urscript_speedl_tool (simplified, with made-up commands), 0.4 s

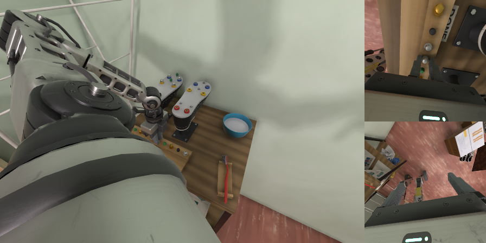R 431 267 -131, 0 100 0, 53 0 -85, 110. L -102 495 405, 0 100 0, 49 0 87, 20. Base. Head 58 44. Camera 530, 0 70 72, 100 0 0

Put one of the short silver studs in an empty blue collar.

right: speedl(in_tool([0.000, 0.000, 0.000, 0.00, 0.00, 0.00]), a=5)
right: rq_move(0)
left: speedl(in_tool([0.000, 0.000, 0.000, 0.00, 0.00, 0.00]), a=5)
left: rq_move(255)
set_base([0.000, 0.000, 0.000])
set_head([0.00, 0.00])
